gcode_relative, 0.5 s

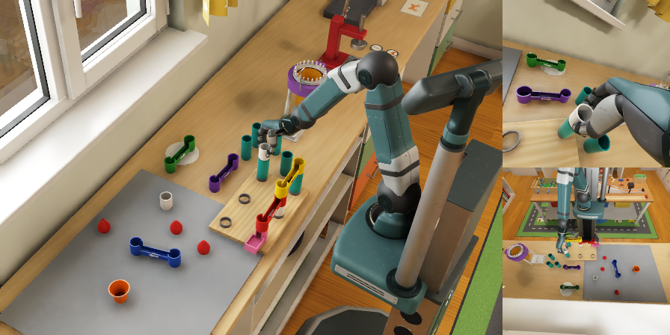R 534 -96 146, 9 20 -98, 85 -52 -2, 30, tips 15 22 124, 20 67 125, 3 66 125. Base. Camera -255 1246 1573, 38 -61 -70, -82 -57 5

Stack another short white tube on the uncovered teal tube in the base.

G91 G1 X-0.3 Y-0.3 Z-2.7 A0.0 B0.0 C0.0 S34.2
M100 (thumb) -2.1 -23.4 5.1
M100 (index) 0.5 16.1 3.9
M100 (middle) -0.2 10.8 2.8
